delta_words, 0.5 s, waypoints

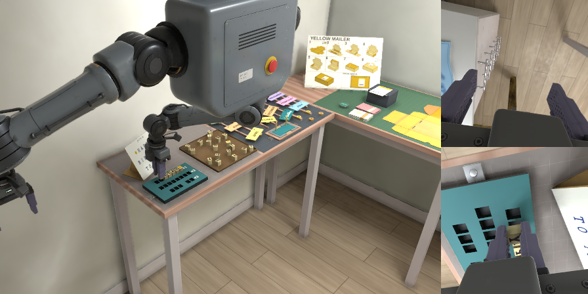R -235 924 1296, 0 100 0, -70 0 71, 18. L -586 792 895, 0 100 0, 71 0 71, 94. Base. Camera 977, 0 53 85, 100 0 0

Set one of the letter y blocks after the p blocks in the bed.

R down 8 away 1 tipaway 0 close 18 L right 0 B500500500
